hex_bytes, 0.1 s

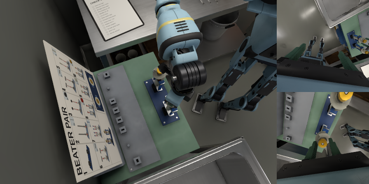R 128 634 200, -1 100 0, 56 0 83, 39. L 483 374 103, 0 100 0, -94 0 34, 110. Base. Camera 1629, -1 94 34, 100 1 0

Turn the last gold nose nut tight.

7E3823762800800800A61800800800800800800000800800800
